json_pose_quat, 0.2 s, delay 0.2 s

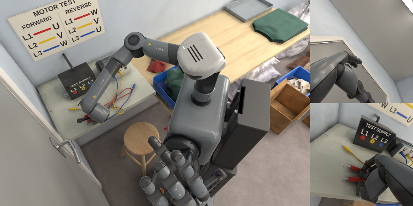R 559 3 0, 19 12 -98, 57 -82 1, 0, tips 17 35 108, 25 54 109, 6 44 75, -13 40 67. L 92 334 683, 72 -38 58, 36 -52 -78, 96, tips 17 13 122, 29 -106 123, 6 -107 125, -18 -107 121. Base. Camera 61 448 986, 18 -53 -83, -95 -31 -1
{"right": {"position": [0.559, 0.003, 0.000], "rotation": [0.030, -0.948, -0.298, -0.107], "gripper": 0.000, "thumb": [0.017, 0.035, 0.108], "index": [0.025, 0.054, 0.109], "middle": [0.006, 0.044, 0.075], "ring": [-0.013, 0.040, 0.067]}, "left": {"position": [0.092, 0.334, 0.683], "rotation": [0.344, -0.290, 0.352, -0.821], "gripper": 0.096, "thumb": [0.017, 0.013, 0.122], "index": [0.029, -0.106, 0.123], "middle": [0.006, -0.107, 0.125], "ring": [-0.018, -0.107, 0.121]}, "base": [0.000, 0.000, 0.000]}

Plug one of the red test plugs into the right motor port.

{"right": {"position": [0.559, 0.003, -0.002], "rotation": [0.031, -0.948, -0.299, -0.106], "thumb": [0.018, 0.045, 0.103], "index": [0.023, 0.045, 0.104], "middle": [0.006, 0.044, 0.072], "ring": [-0.013, 0.040, 0.064]}, "left": {"rotation": [0.344, -0.291, 0.353, -0.820], "index": [0.029, -0.106, 0.124]}}
